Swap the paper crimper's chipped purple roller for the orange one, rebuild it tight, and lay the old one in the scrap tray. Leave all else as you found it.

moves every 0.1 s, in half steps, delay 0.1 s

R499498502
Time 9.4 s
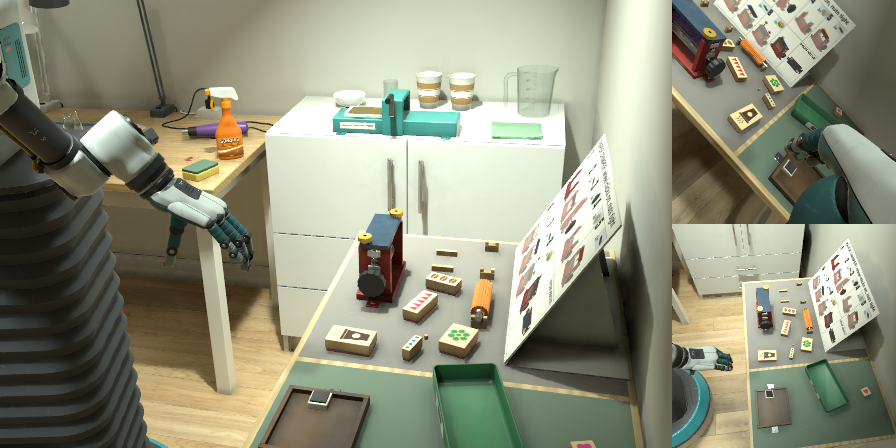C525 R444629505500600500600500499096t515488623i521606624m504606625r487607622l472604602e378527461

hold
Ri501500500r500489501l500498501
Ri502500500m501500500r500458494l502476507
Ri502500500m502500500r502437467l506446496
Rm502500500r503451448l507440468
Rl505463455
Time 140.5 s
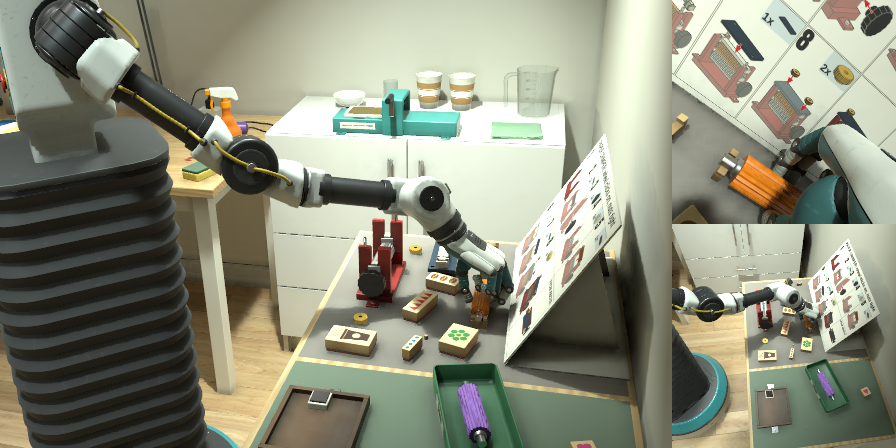C525 R558675546500600500597500474030t515525625i524569626m506569625r490540566l479539559e456607552

Ri499492497m500492497r500500497
Rt502520494i499488497m500489497r500500497l501500497
Rr500500497
Rr500500497l500500498
Rr500500497l500500498
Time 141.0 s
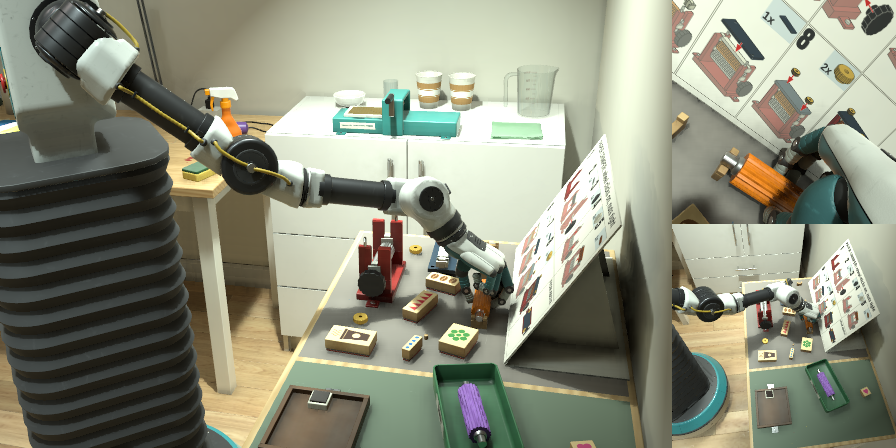C525 R558675546500600500597500474027t515528624i524569625m506569625r490540561l479539555e456608552

R497492501
R497480501r500501497l500501498
R497464501
R497442501
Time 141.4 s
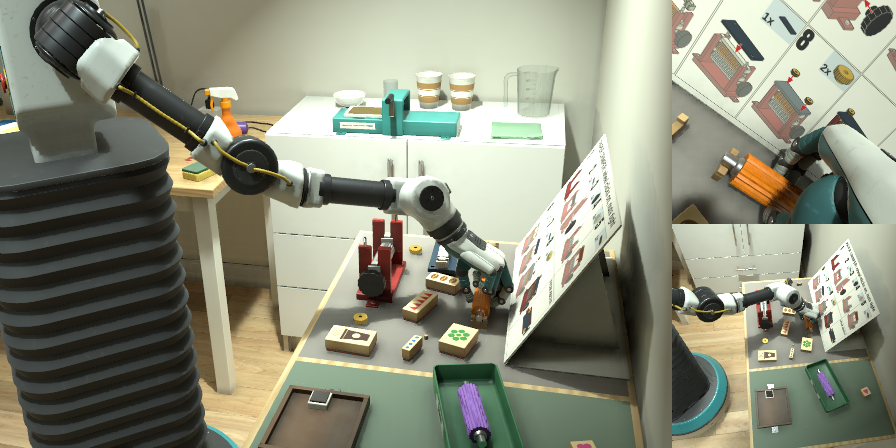C525 R558674546500600500597500474027t515528624i524569625m506569625r490540558l479539553e456608552

R496422500r499501499l500501499
R496398502
R493388505
R478388515i499490497r500502499l500501499
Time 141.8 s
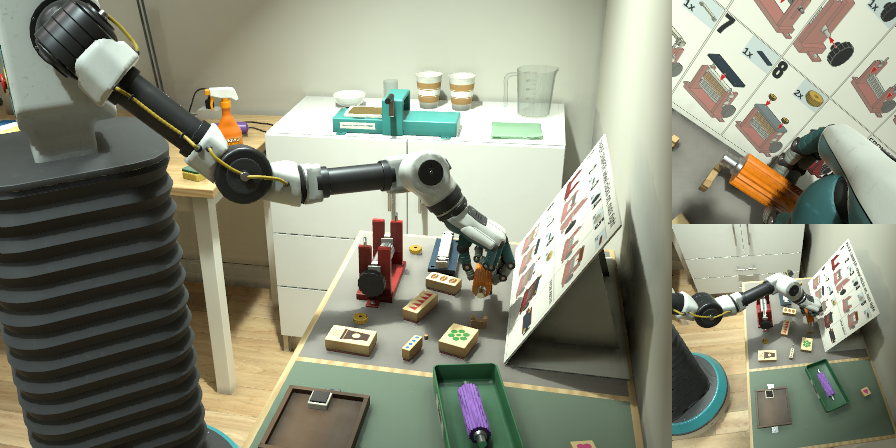C525 R558660546500600500597500474027t515528624i524569625m506569625r490541557l478541552e453610548

R456398528
R430428545
R411458557
R400482564
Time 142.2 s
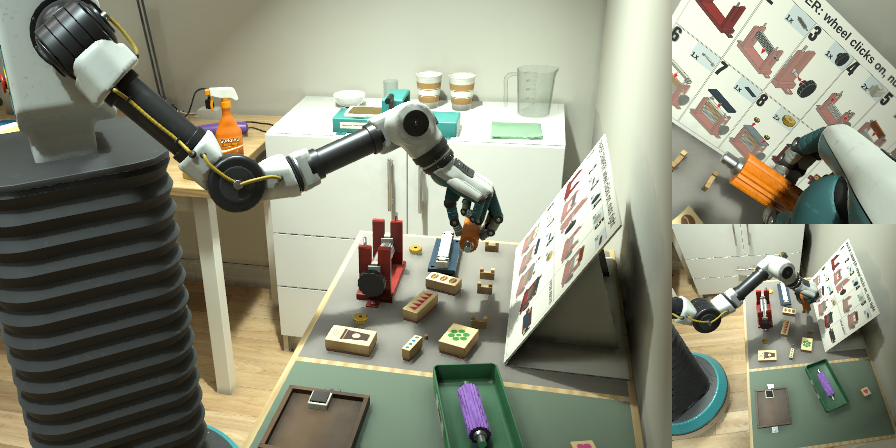C525 R550641551501600500597499474027t515528624i524569625m506569625r490543556l478542551e449614546

R399492566
R399498566
R399502566
R405514563
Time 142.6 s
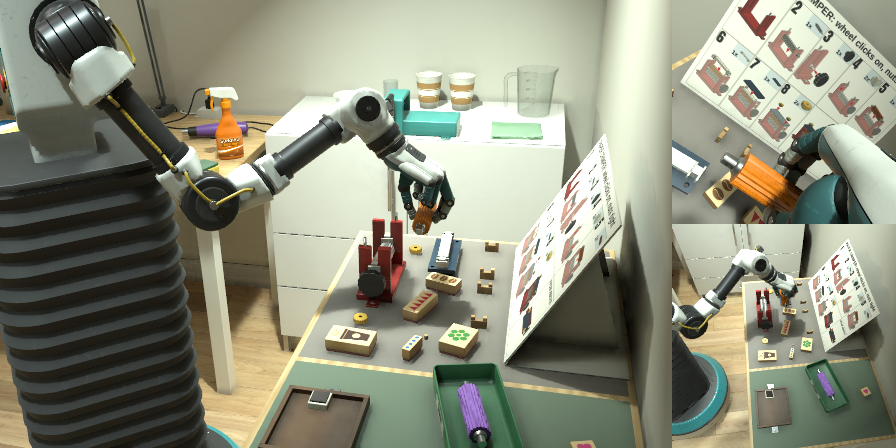C525 R531639564501600500597499474027t515528624i524569625m507569625r490543556l478542551e436624552

R418530554
R447544536
R474546517
R493530505
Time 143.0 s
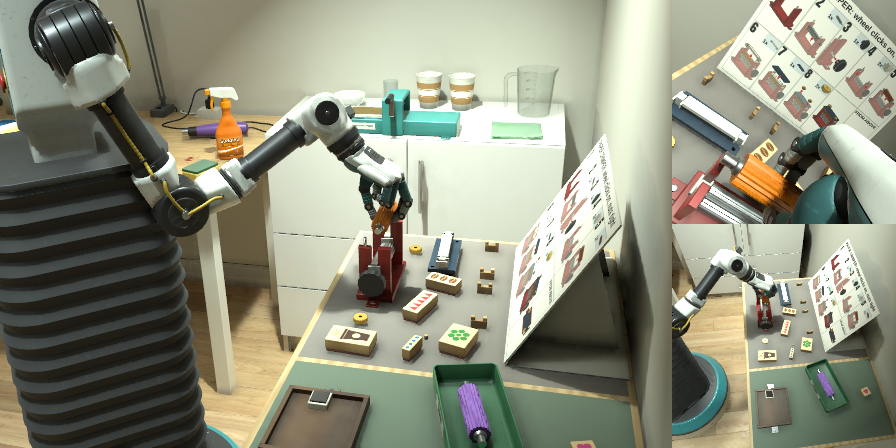C525 R515645575500600500597500474027t515528624i524569625m507569625r490543556l478542551e421630562

Rt503521494
hold
hold
hold
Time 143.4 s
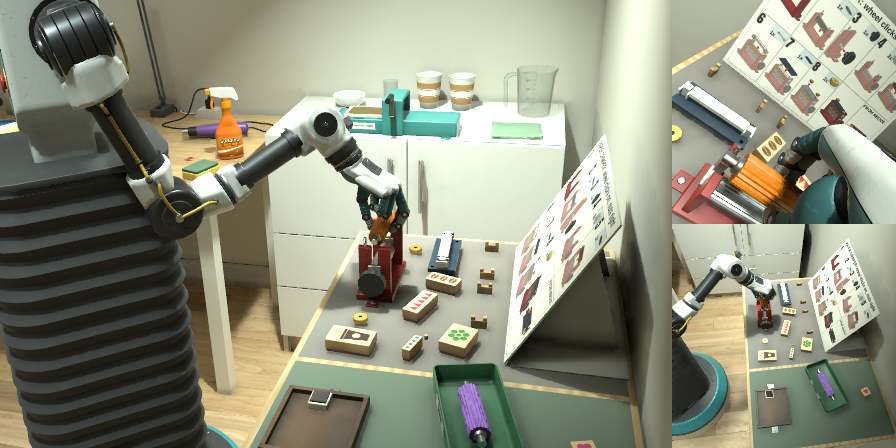C525 R514650575500600500597500474027t516528624i524569625m506569625r490543556l478542551e419631562

R497500501
R497506501
R496512500
R497512501
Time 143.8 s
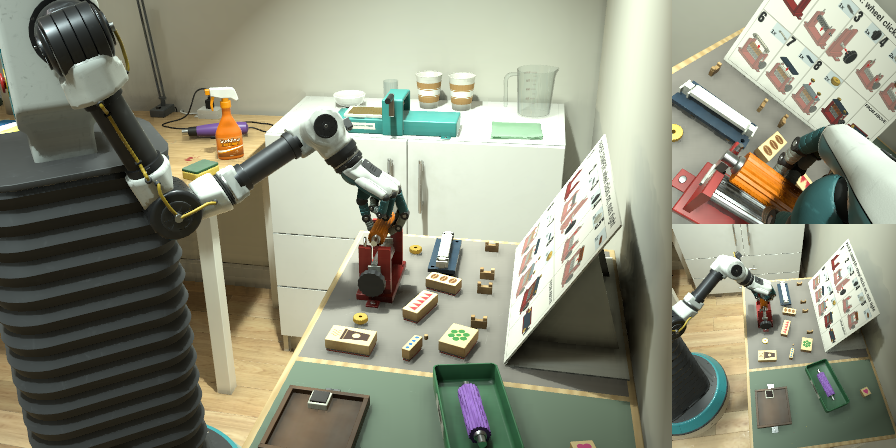C525 R514651575500600500597500474027t516528624i524569625m506569625r490543556l478542551e418631562

R497512501
R497510501
R497504501
hold
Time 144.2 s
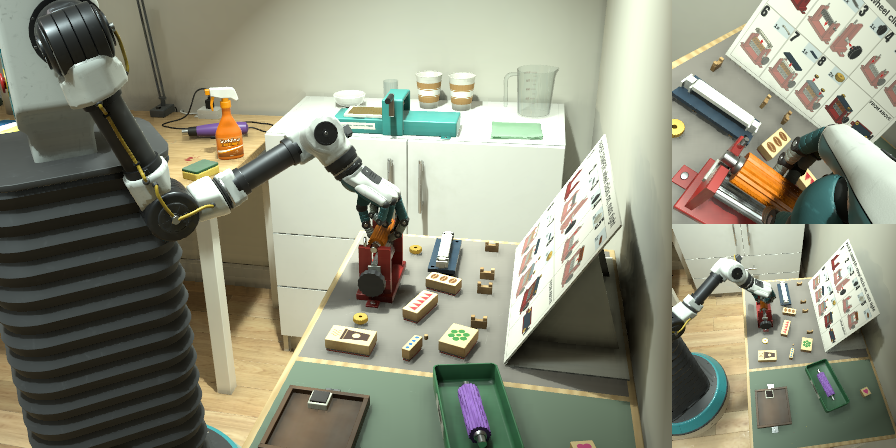C525 R514654575500600500597500474027t516528624i524569625m507569625r490543556l478542551e417631562

hold
R499504502
R499512502
R497518501
R497516501
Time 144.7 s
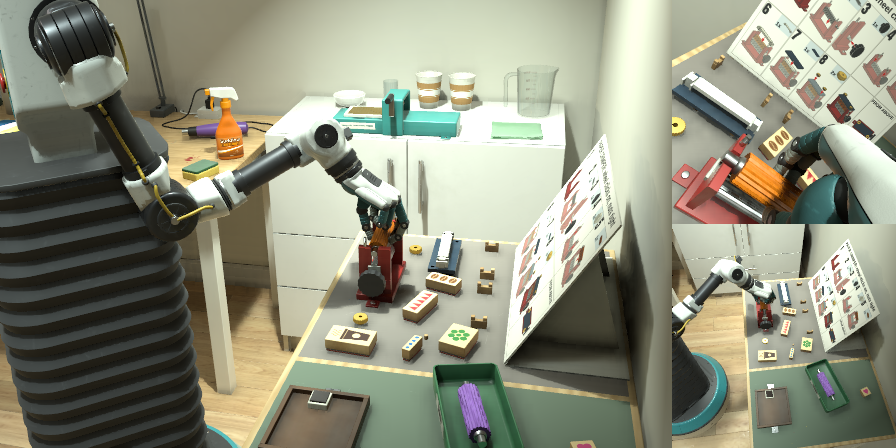C525 R514656575500600500597500474027t516527624i524569625m507569625r490543556l478542551e417631561

R497518501
R499518502t501516495i499492498m499492497
Rt500505499i500497500m500497500
R497498501t500499500i500501500m500501500
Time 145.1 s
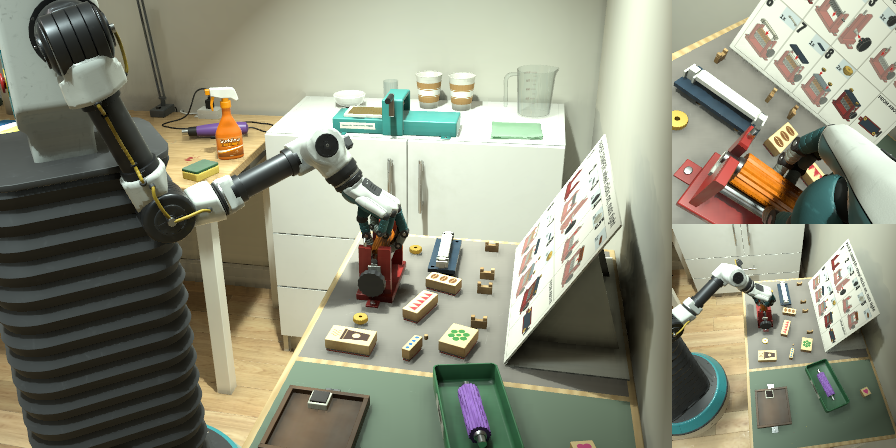C525 R514660575500600500597500474027t516527624i524569625m506569625r490543556l478542551e416632561

Rt500497500i500503500m500504500
Rt500496500i500505500m500505500
Rt500492500i500507500m500507500r500498504l500498504
Rt500494500i500503500m500503500r500499504l500499503
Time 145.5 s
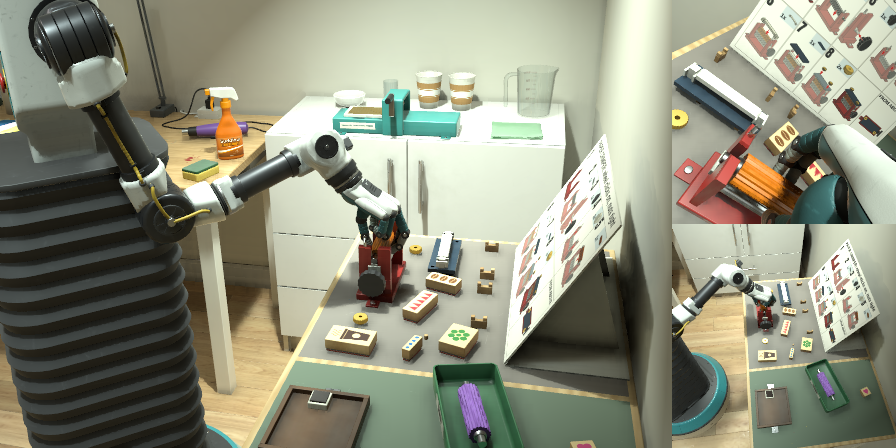C525 R514660575500600500597500474034t516524625i524572625m506572625r490543556l478542551e415632561

Rr500498507l501498506
R499488502r500500504l501500503
R499476502r500500503l500500503
R499466502t499500500r500500502l500500502
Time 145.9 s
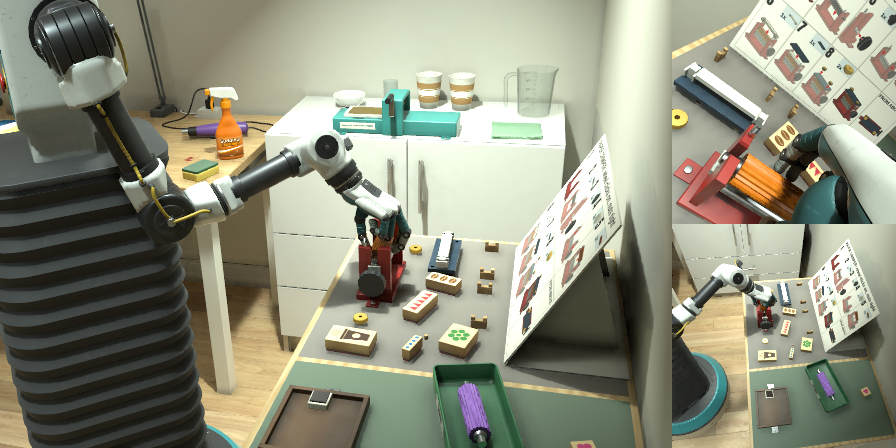C525 R514660575500600500597500474043t516518625i524575625m506576625r490541563l479540556e416632561

R497462501r500500502
R497456501
R499446502r500499501l501500501
R509436508t500503500i500499500m500499500r500499501l501499501
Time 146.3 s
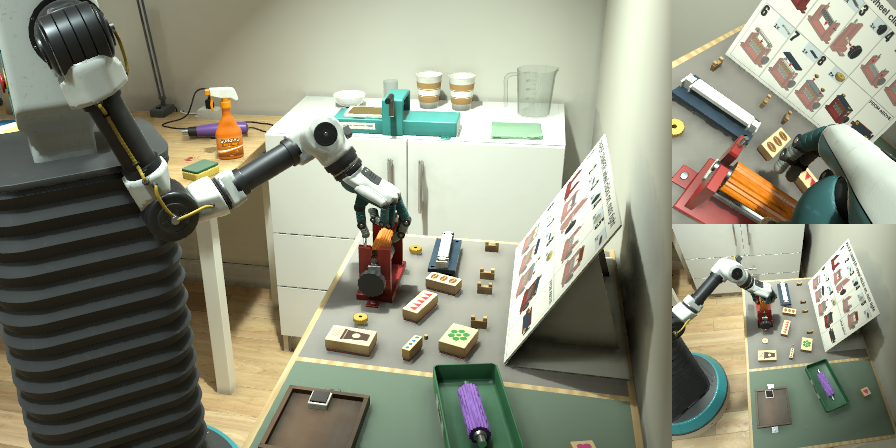C525 R514653575500600500597500474043t515518624i524575625m506576625r490541565l478540558e417631562

R530428520t501510498i499496499m500496499r500499500l501500500
R554442534t500503500i500499500m500499500r500500501l500500501
R579468548t501510498i499495499m500495499r500500499l500500499
R591492555t500501500i500500501m500499500r500500501l500500501
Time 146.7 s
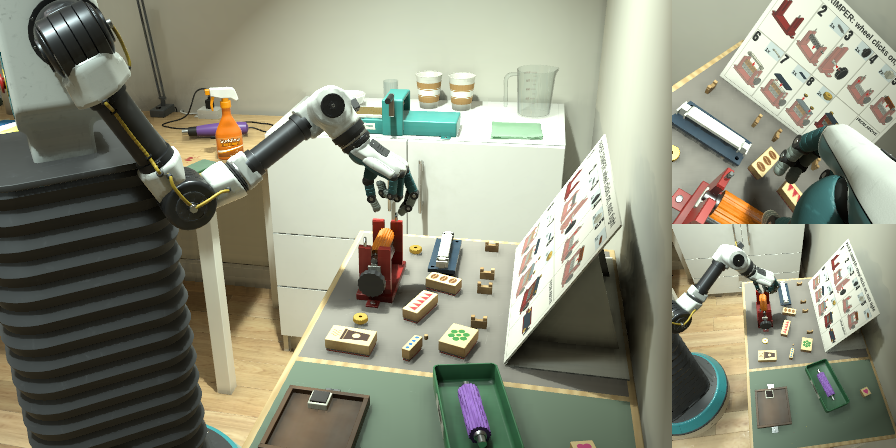C525 R520640578500600500597500474034t515524624i523573625m506573625r490540565l479539559e427627567

R594500557t501509498i500496500m500495499r500500498l500500498
R587516553t499495501i500500501m500500501r500500501l500500501
R579538548
R557564538i500501500
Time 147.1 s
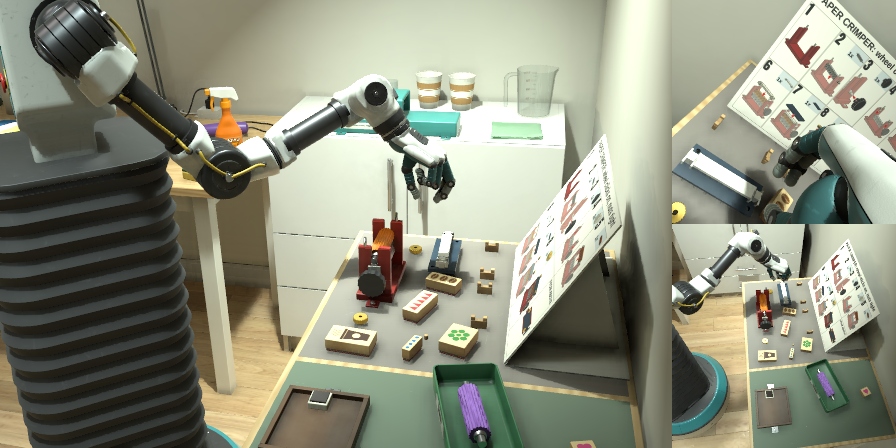C525 R539641589499600500597501474026t516529623i523570625m506570624r490540565l479539559e442615574

R533584524
R512586512
R501568503
R497542501
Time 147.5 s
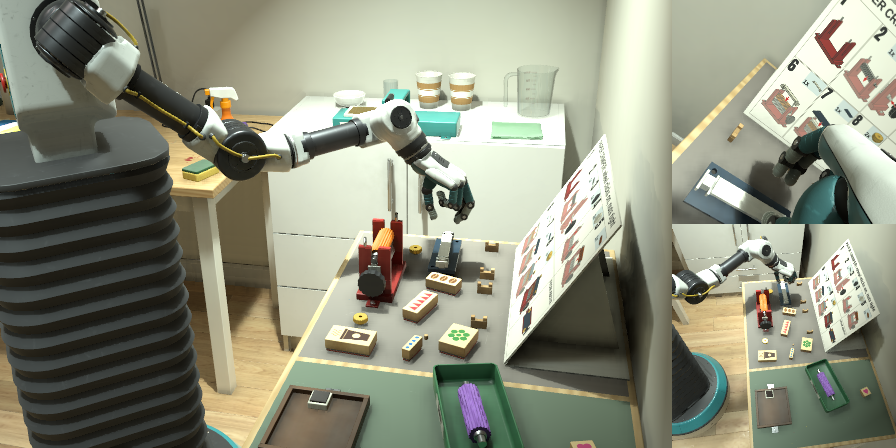C525 R548657595499600500597501474033t515523624i523571625m506571625r490540566l479539560e448609577

R496520500
hold
hold
hold
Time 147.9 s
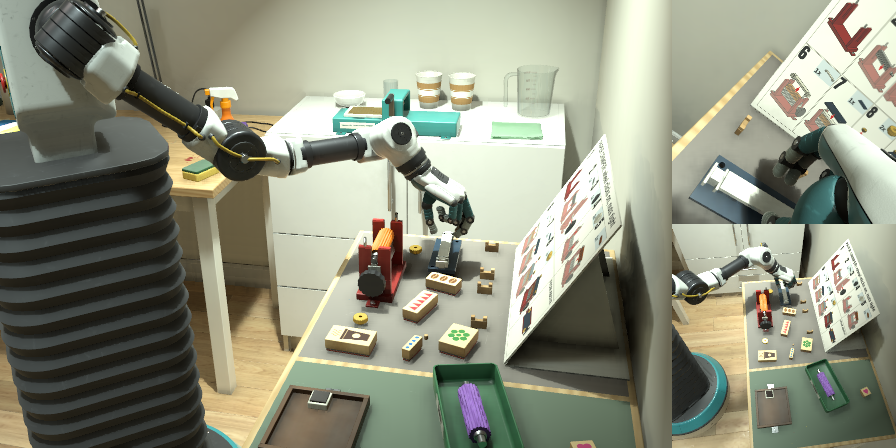C525 R548663594500600500597500474033t515523624i523571625m506571625r490540566l479539560e447610577

R497514501498496499500
R497530501498492499500
R497538501
R497532501
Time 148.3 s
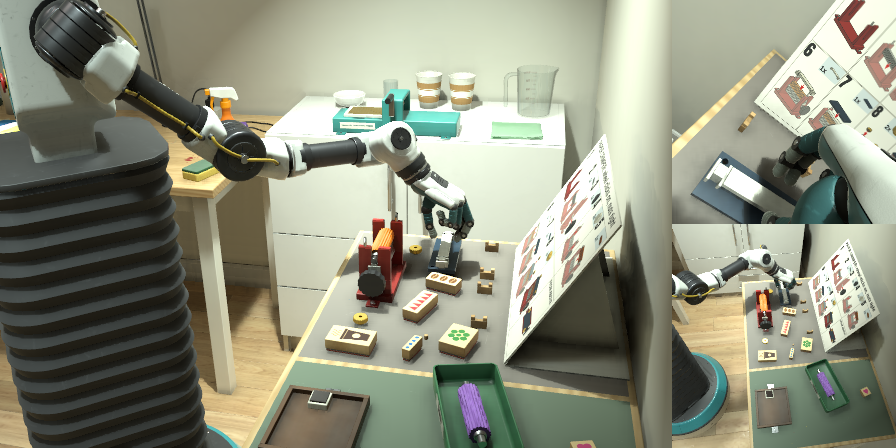C525 R548666594500600499597500477033t515523624i523571625m506571625r490540566l479539560e447610577

R497520501
hold
hold
Rt500506500i500495500m500494500
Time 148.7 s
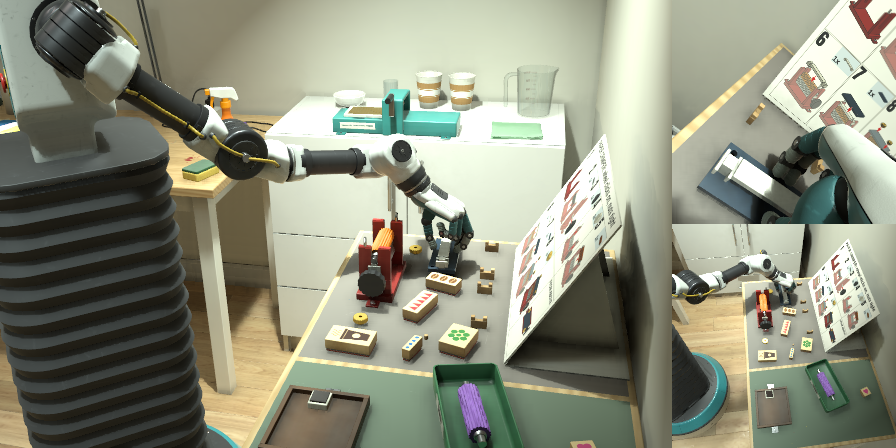C525 R548671595500600500597500478033t515523624i523571625m506571625r490540566l479539560e448609577

Rt500511500i500489500m500489500
Rt500502500i500499500m500499500
Rt501506499i500497500m500497499r500500498l500500499
Rt501500500r500500499
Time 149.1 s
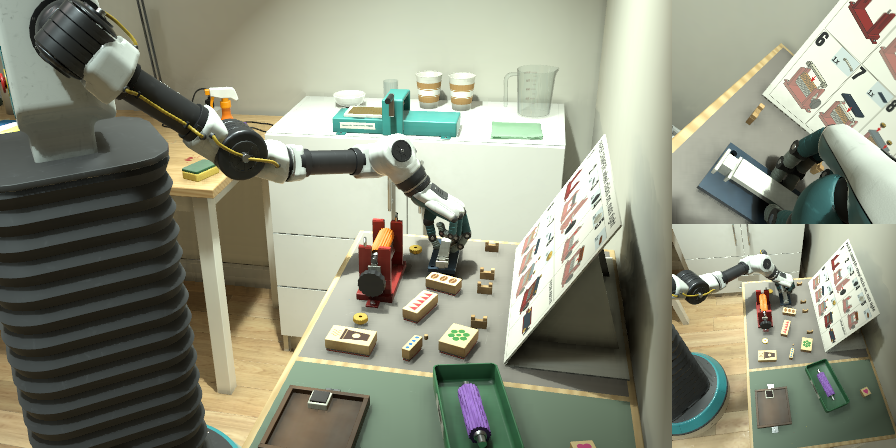C525 R548671594500600500597500478021t515529624i523565625m506565625r490540566l479539560e448609577

Rt501506499i500495499m500494499r500500499
Rt501510497i499493498m500493498r500500497l501500497
Rt501514496
Rr500500497
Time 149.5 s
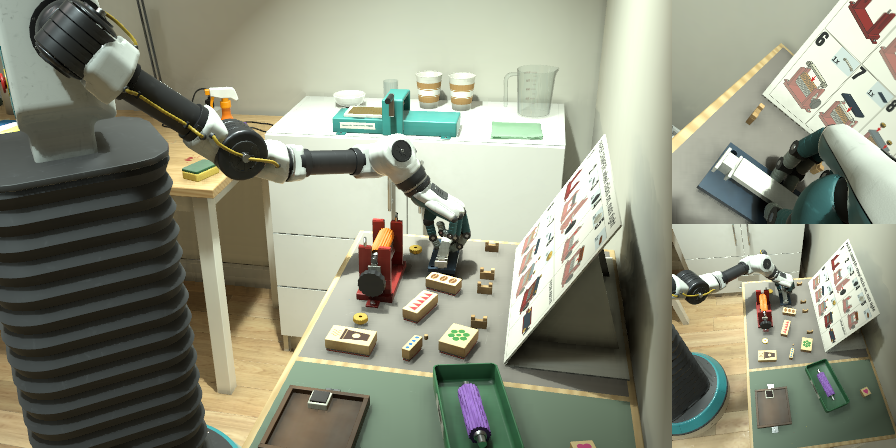C525 R548671594500600500597500478016t516531624i523562625m507562625r490540563l479539557e448609577

Ri499494498m499494498r500500497l501501498
Rl501501498
Rr500500497l500500498
Rl500500498
Rr500501497l500500498
R497488501
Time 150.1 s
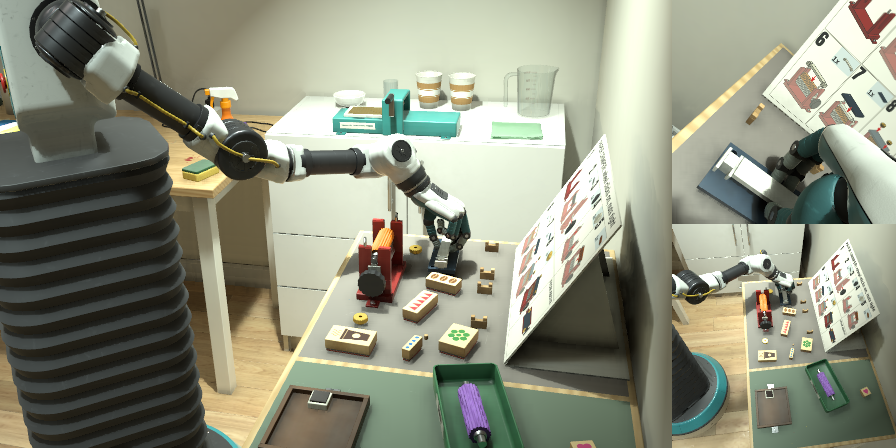C525 R548671594500600500597500478016t515532624i523562625m506562625r490540559l479540553e448609577

R497476501t500513496l500501498
R497458501
R497442501i500494499r499501499
R497422501
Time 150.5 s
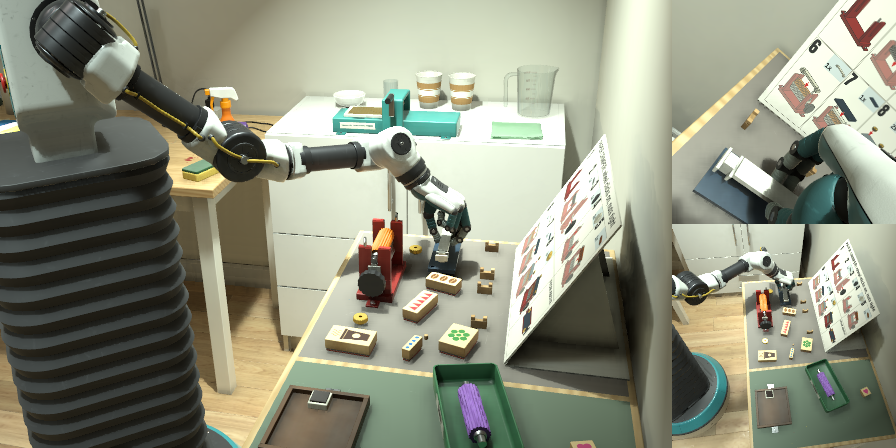C525 R548666594500600500597500478016t515532624i523562625m506562625r490541557l479541551e447610576

R496406500500502500500
R485398494t501512496m500493497r500502499l500501500
R466402483500502500500
R441424470
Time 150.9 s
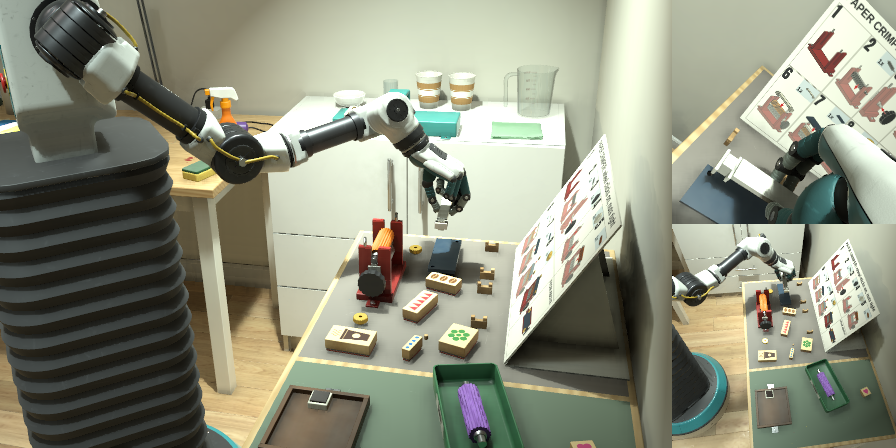C525 R546648593501600500597499477016t515532624i524562625m506562625r490543556l478542551e446611576

R420452458499502502500
R409480449499502502500
R404492446
R407504448499502502500
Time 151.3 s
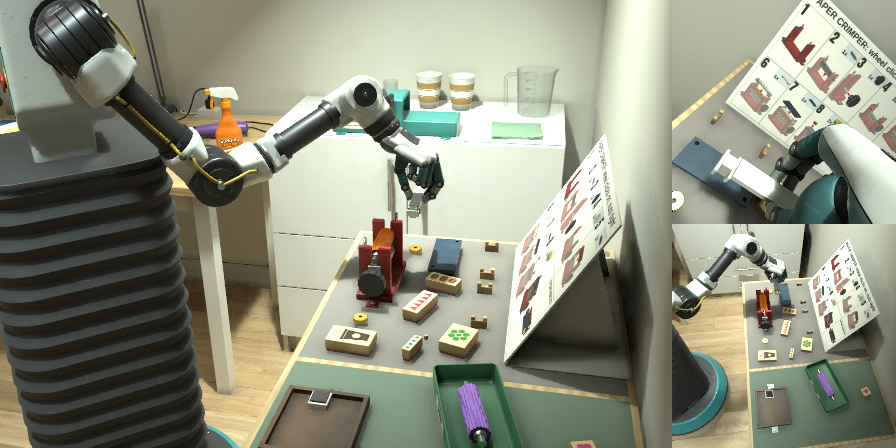C525 R531639585501600500597499475016t515532624i524562625m506562625r490543556l478542551e437620572

R411516450
R433530461499502502500
R460540477
R485534494
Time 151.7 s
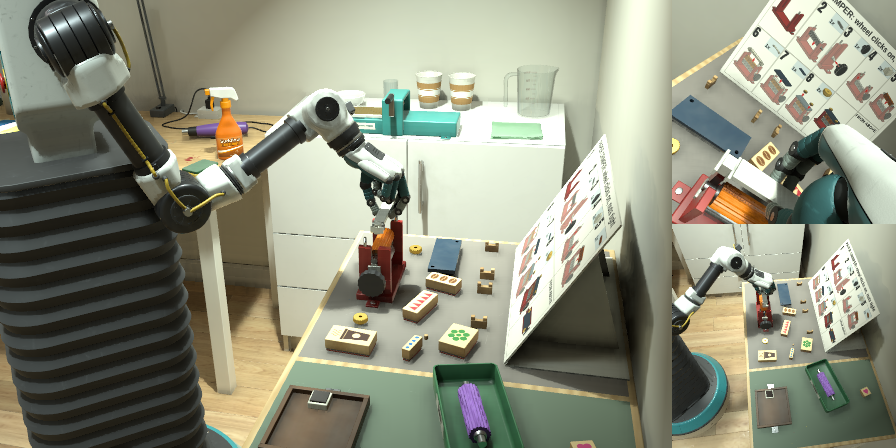C525 R515644576500600500597500474016t515532624i524562625m506562625r490543556l478542551e422629565

R496518500
hold
hold
hold
R499502502
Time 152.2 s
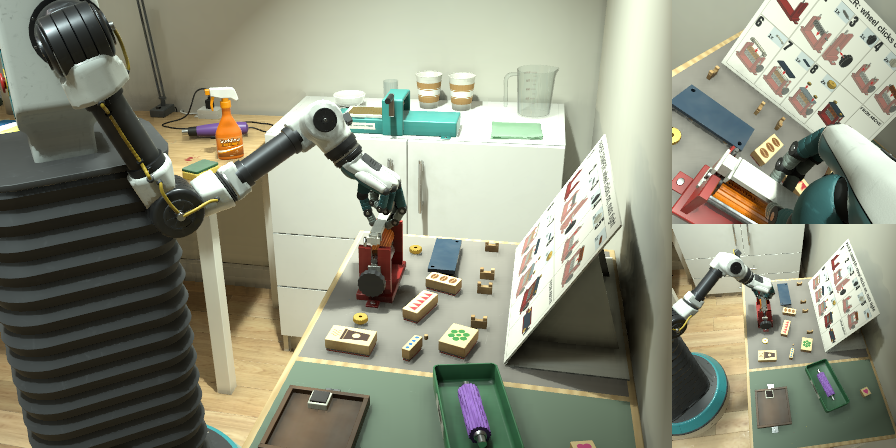C525 R514648575500600500597500474016t515532624i524562625m506562625r490543556l478542551e419630563

R499508502498502499500
R499512502
R497512501
R497508501
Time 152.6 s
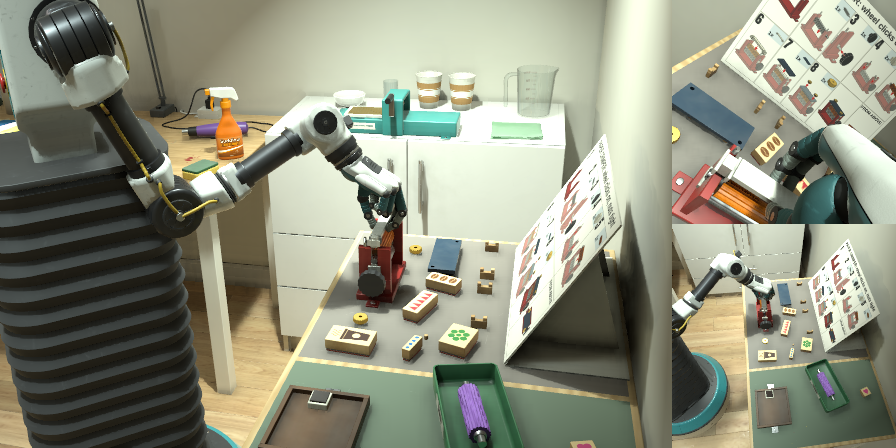C525 R515649575500600499596500473016t515532624i524562625m506562625r490543556l478542551e419630563

hold
hold
hold
R499504502t502513496
R499512502
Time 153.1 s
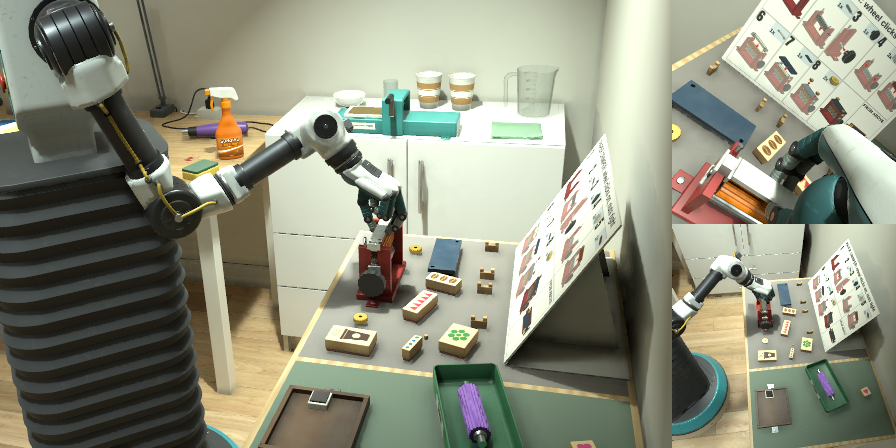C525 R514651575500600499596499473016t515532624i524562625m506562625r490543556l478542551e418631563

R497516501
R497514501t502509498i499496499m500495498
Rt500503499i500499499m500498499
Rt500499500i500501500m500501500
